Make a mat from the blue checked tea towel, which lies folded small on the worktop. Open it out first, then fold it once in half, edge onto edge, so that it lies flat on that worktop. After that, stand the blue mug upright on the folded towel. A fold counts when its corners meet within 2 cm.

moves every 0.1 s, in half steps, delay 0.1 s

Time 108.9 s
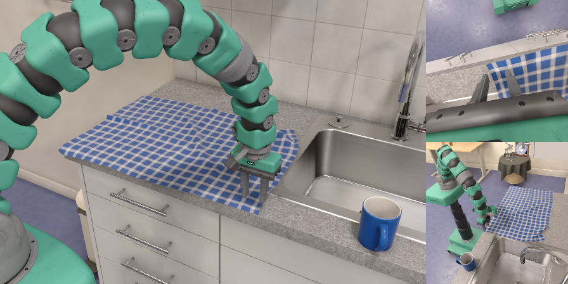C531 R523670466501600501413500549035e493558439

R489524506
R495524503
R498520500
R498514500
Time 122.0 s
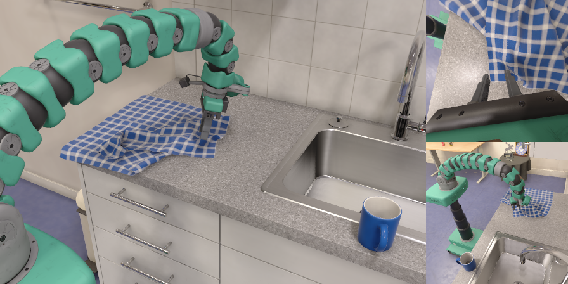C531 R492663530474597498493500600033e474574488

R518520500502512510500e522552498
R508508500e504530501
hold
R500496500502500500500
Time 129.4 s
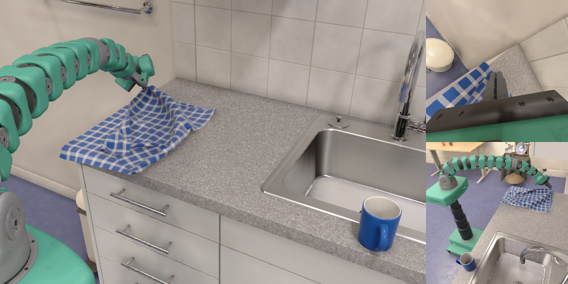C531 R437664622524567570562434542002e411599519

R491530518510506498500
R497518507
hold
R499498496502500500500
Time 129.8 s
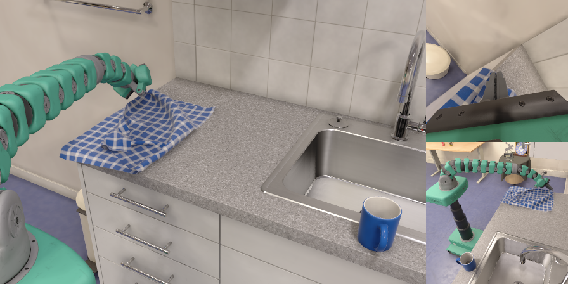C531 R435670625527563573563432536002e407613520

hold
hold
R502496500
hold
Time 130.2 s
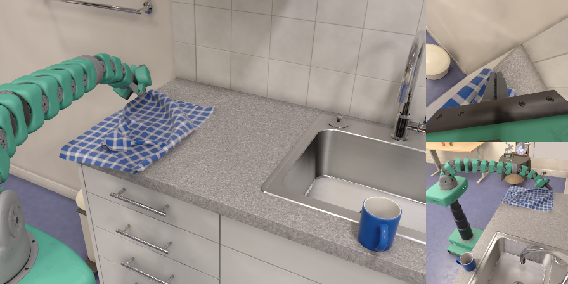C531 R435670625527563573563431536002e407613519

hold
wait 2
R500496498500500500526
hold
hold
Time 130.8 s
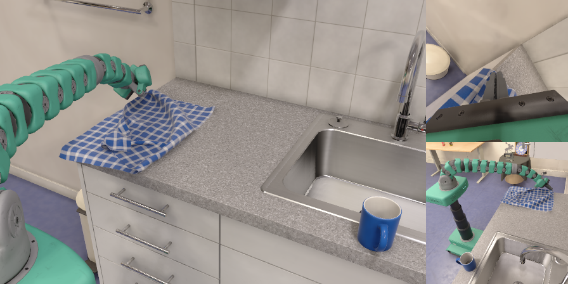C531 R435670625527563573563431536003e407613519

hold
hold
hold
hold
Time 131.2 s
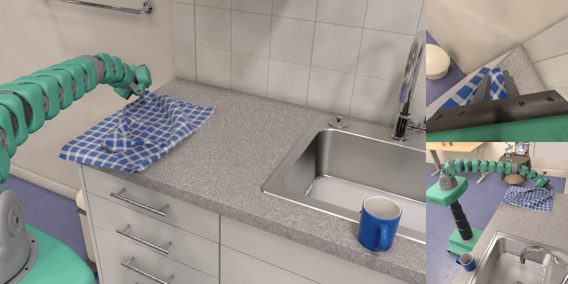C531 R435670625527563573563431536028e407613519

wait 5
R496478491
R494458479500500498504
R493438465497498496500
R497448454493494495517
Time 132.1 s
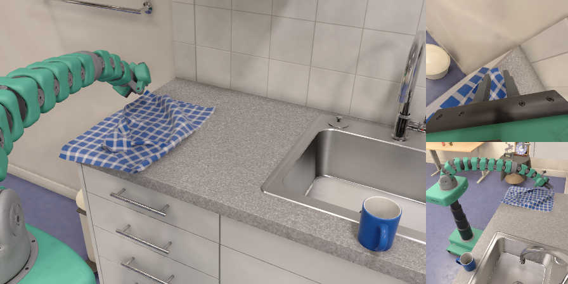C531 R435666623527562573563431535031e405606518

R502460459488488490500
R507476466481482485517
R514488469476478484500
R518490466476476484516
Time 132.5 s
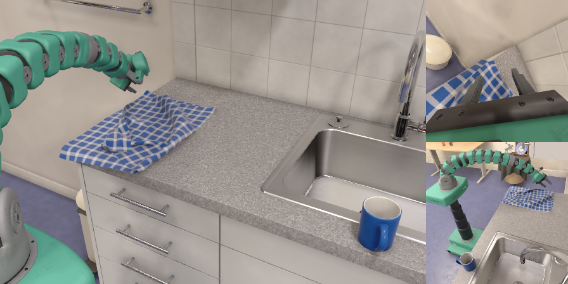C531 R435658615525566570554430546065e407590515

R520492466478476482500
R522492465478476484516
R519494464478476484500
R519496464478476484500
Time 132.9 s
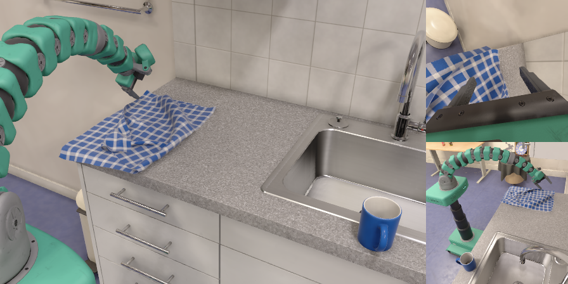C531 R439657608523574564536433565097e414581513

R519498464479476486500
R520496466479474488500
R520496466479472488500
R518498466479472488503
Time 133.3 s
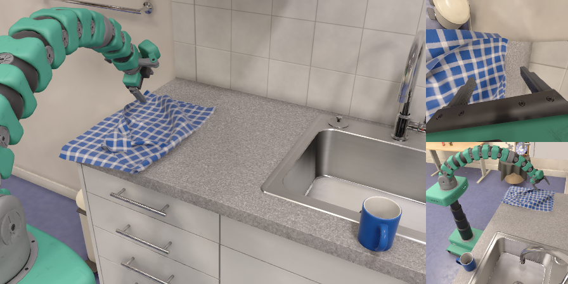C531 R443657601520580556515441579097e420576511

R518496466481474487500
R520496466481474487500
R519498464480472490500
R517500464480470492500
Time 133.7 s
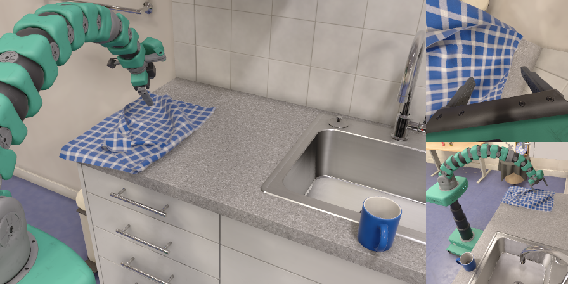C531 R447657593518586548492453588100e424572509

R516498466482470493500
R517498464482470493500
R517500464482470493500
R517500464482470493500
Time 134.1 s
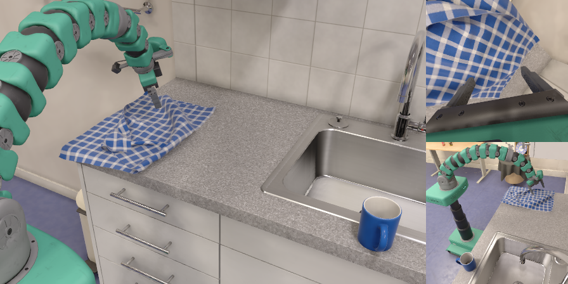C531 R451657586513591539470466589100e429570508

R519502464482472493500
R518504466482470493500
R518508468482470493500
R516510466483470495500
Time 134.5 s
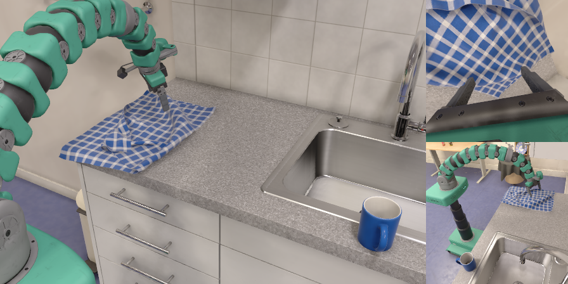C531 R455658579511595530449479583100e433569506

R516512468483470497500
R516514468484468499500
R514518469484468499500
R515518471485470499500
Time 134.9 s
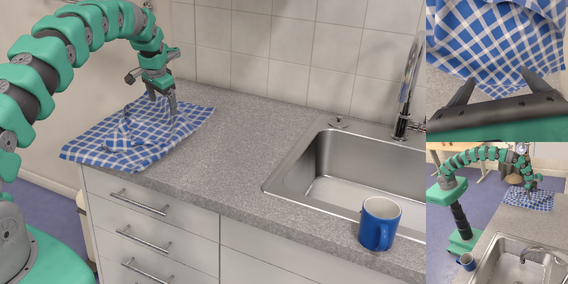C531 R459661572507598520430491571100e438571506

R513516471487472498500
R511514475488474500500
R509510482490480500500
R506508487494486499500
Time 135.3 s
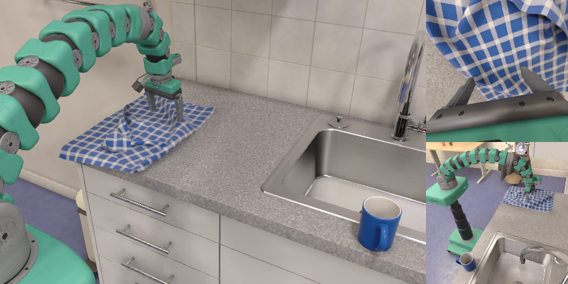C531 R462665566505599512416498554100e442574506

R500504490
R501500494498498500500
hold
hold
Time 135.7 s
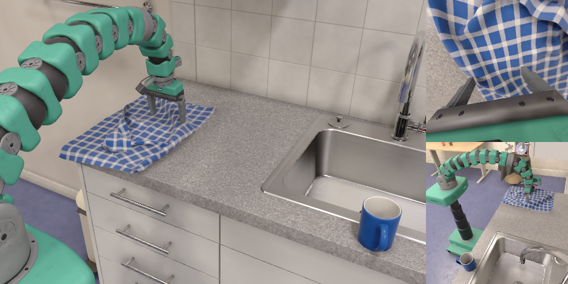C531 R463667564504600509413499549100e443575507

R493510504
R483526507
R483534507
R491530504
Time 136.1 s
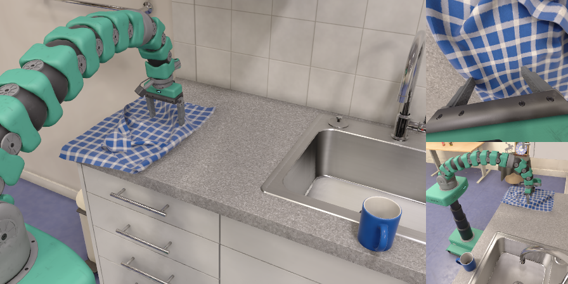C531 R461670565504600508413500549100e442578508

R496526501
R498520500
hold
R500500498500500500497
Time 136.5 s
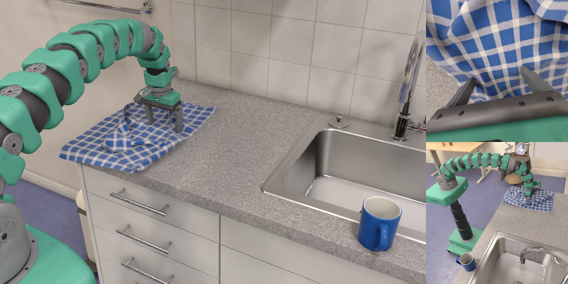C531 R460676566504600508413500549100e441583509

R500500498500500500496
R500498500500500500509
R498498500
hold
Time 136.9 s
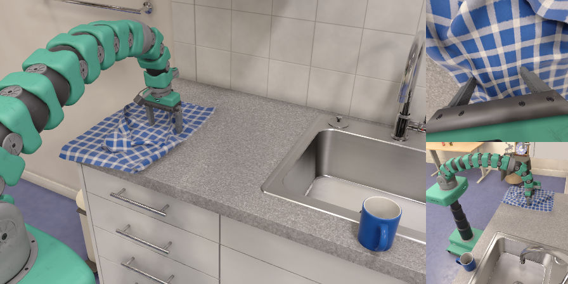C531 R460677566504600508413500549096e441583509

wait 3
R500500498
R500502498
hold
hold
R516504491
R535504483
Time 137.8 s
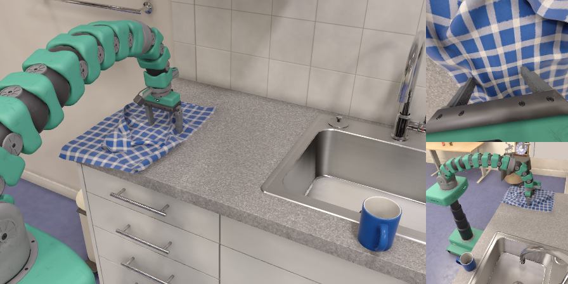C531 R460677566504600508413500549099e441583509

R555504477500502500500
R562506473
R566504471500502500500
R566504471500502500500
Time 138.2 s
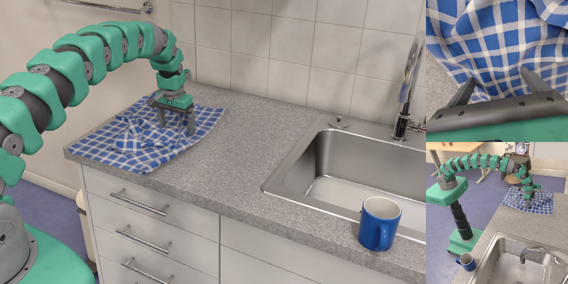C531 R472677562505600508413500549099e448583507

R568504472502504500500
R569504470
R567506470500502500500
R566506473
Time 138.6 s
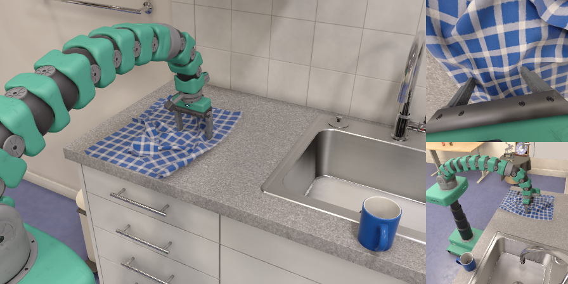C531 R486677556505600509414500551099e457583503

R566504473500502500500
R567504470
R567504470500502500500
R564504471500502500500
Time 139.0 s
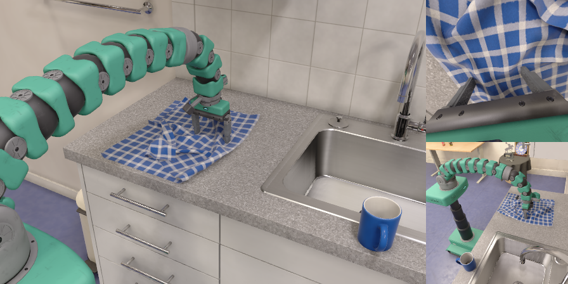C531 R500677551505600508415500552099e466586499

R551504480
R540504484502502500500
R521504492
R507504495
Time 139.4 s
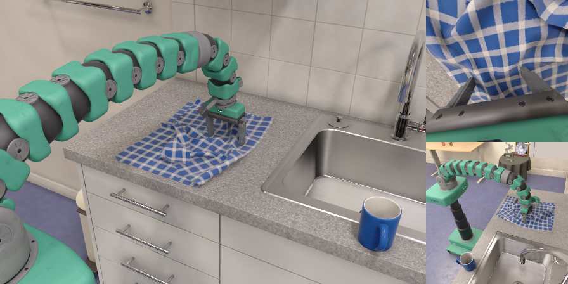C531 R509677547505600508415500553099e473588496

hold
hold
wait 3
R512506498
R524504499500502500500
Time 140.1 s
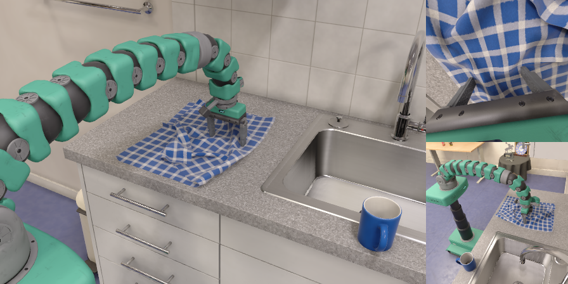C531 R510677547505600509415500553099e473589496

R528504498
R524504499500504500500
R516504499
hold
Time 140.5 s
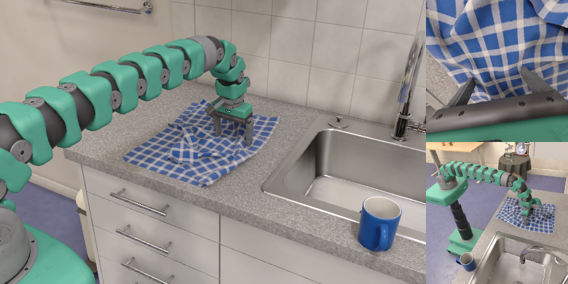C531 R515677547505600508416500555099e476594496

hold
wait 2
R502484498
R502462498502498500493
R495438495502496502494
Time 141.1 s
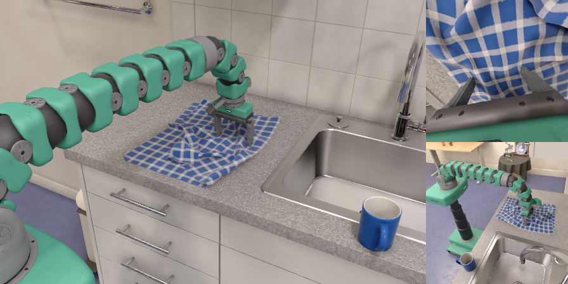C531 R515676547505600508417500555099e476594496

R487426488504490501475
R478434482506480501500
R470450473509472502461
R466460472511468504500
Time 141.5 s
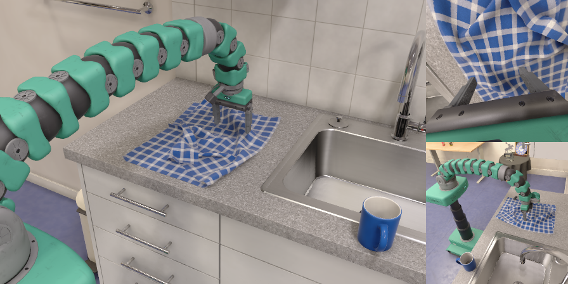C531 R512663545504599511412498548092e475578492

R464464471511468504484
R461470469511468504500
R459478467511468504500
R458484465511468502500
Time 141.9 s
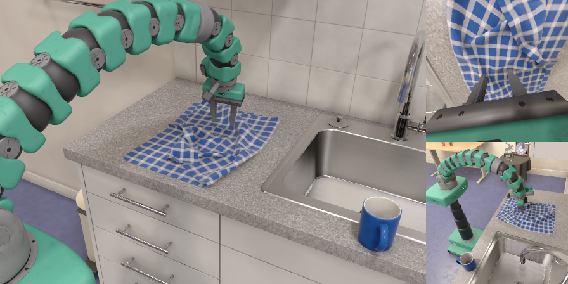C531 R505656539498598520403493525045e474563483

R456492464512468500500
R454496462512468500500
R456496462512468500500
R458500465514468499500
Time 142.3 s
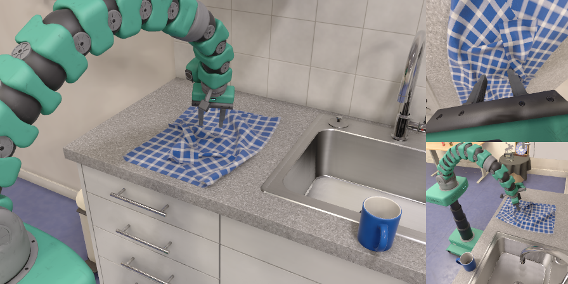C531 R495655531492596528400491501045e473555474

R458504465514470499500
R458514465514470497500
R463516469515470495500
R464520471514472497500
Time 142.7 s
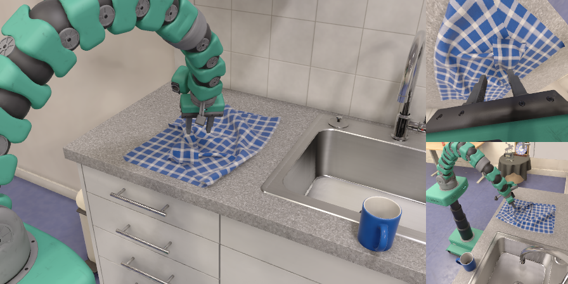C531 R487656524486592536403494477045e474552463

R468520474512476498500
R475518478508480498500
R483510487506486499500
R493502493504494499500
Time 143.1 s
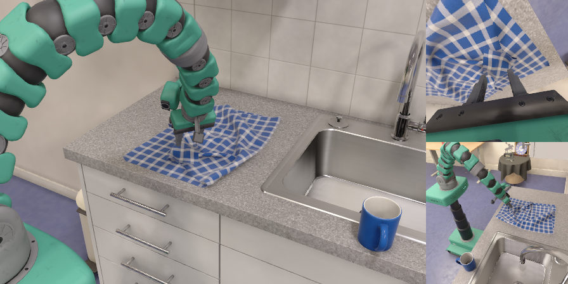C531 R480661518481589542409500459045e477556455

hold
hold
hold
R500502500498506500500
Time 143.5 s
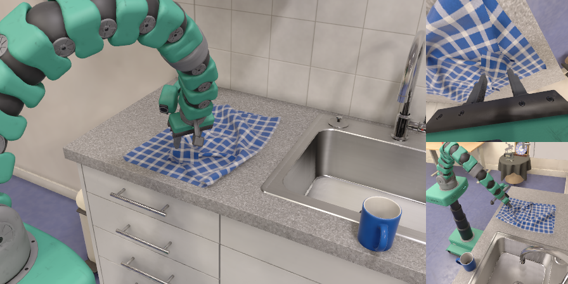C531 R479662518480588543410501456045e478557453

R502506500494514499496
R502510500492522500500
R502512502489528498493
R502516502489532498500
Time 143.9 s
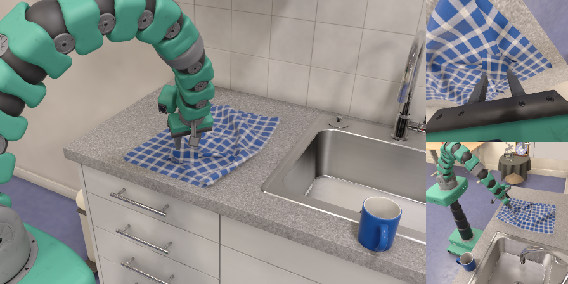C531 R480664518485590541405499468038e476556456

R502516502489534498497
R504516499489534498500
R504516501489534498500
R504514501489532498500
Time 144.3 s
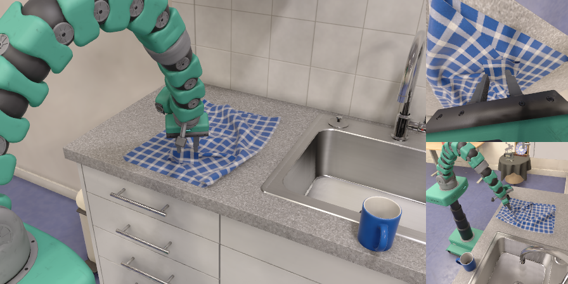C531 R480668518496594535400499492035e469555464

R502514500489528498497
R500516500491520498500
R502520500496512499500
R500522500498506500500
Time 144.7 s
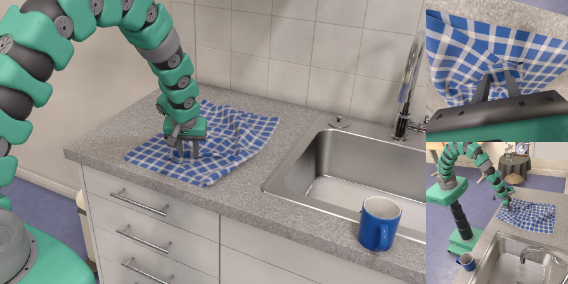C531 R481672518503596528401500511032e462557472

R500520498
R500510498
R498502498
hold
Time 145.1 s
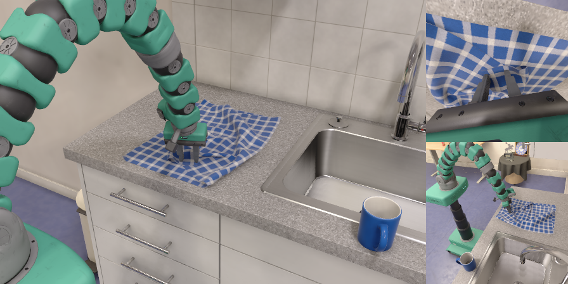C531 R481676518503596528401500513032e462560474

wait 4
R500500500500500500493
R496500499
R494500499500500500490
R492500502500500500490
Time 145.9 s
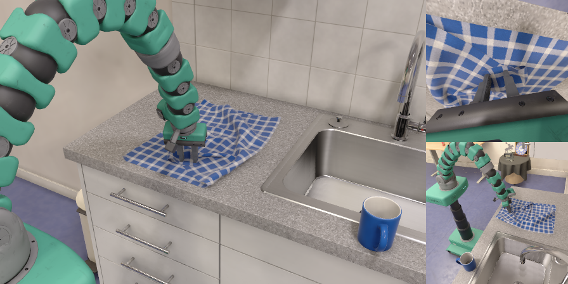C531 R481676518503596528401500513022e462560474

R492500502500500500490
R492500502
R492500502500500500496
R492500502
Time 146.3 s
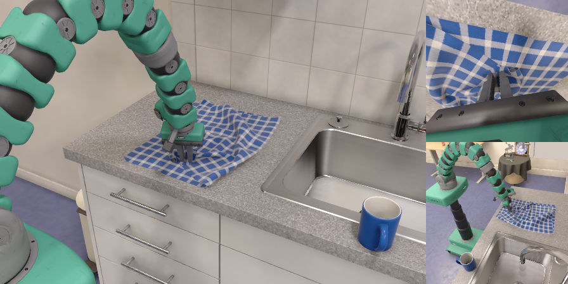C531 R479676518503596528401500513007e461560475

R492500502500500500495
R492500502
R492500502
hold
